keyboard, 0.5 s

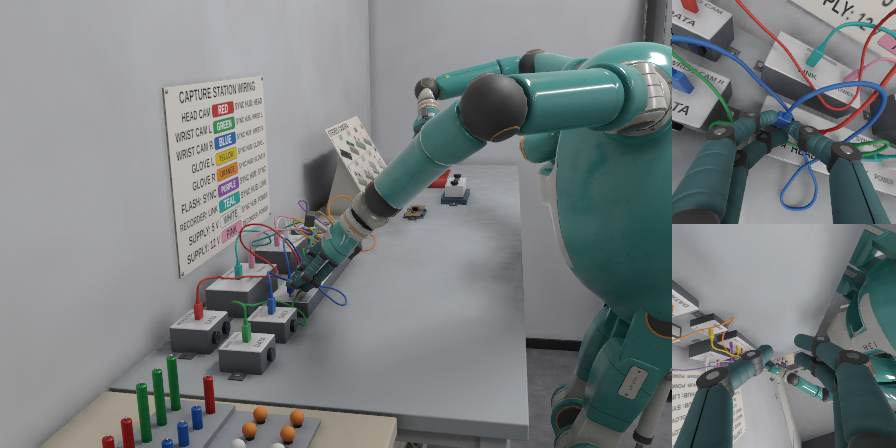R 236 271 1808, -5 67 -74, 93 -25 -29, 23, tips 0 -21 145, 12 19 147, -12 19 147. L -85 412 1255, -69 69 21, 0 -29 96, 3, tips 0 12 145, 12 -15 147, -12 -2 144. Base. Camera 1275, -1 24 97, 100 3 0

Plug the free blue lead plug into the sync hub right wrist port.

R> x1 L> r1 s2 x3 thumb 0 1 0 middle 0 -1 0
